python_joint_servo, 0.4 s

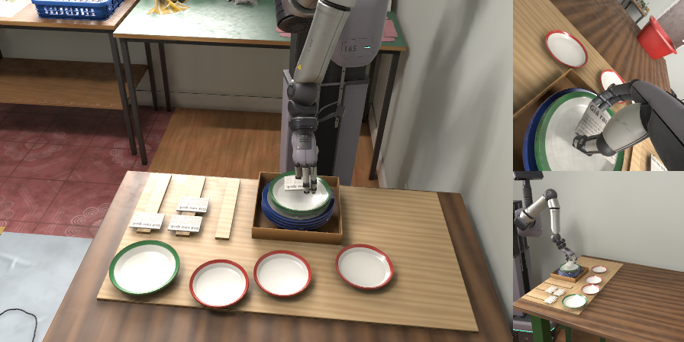R joints 138 -11 -13 135 -18 35 40, 425 -190 104, 3 11 -99, 97 -26 0, 47, tips 13 10 104, 20 69 105, 5 70 105, -8 34 52. Torso joints 742. Base. Camera 1228 -450 796, -77 13 -62, 16 99 1
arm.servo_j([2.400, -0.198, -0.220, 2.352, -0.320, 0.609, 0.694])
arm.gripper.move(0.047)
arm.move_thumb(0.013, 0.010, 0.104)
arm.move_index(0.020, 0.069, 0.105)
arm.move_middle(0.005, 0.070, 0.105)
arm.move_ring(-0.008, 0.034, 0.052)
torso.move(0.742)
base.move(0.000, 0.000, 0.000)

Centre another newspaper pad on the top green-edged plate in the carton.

arm.servo_j([2.278, -0.159, -0.208, 2.302, -0.234, 0.673, 0.605])
arm.gripper.move(0.046)
arm.move_ring(-0.009, 0.034, 0.052)
torso.move(0.743)
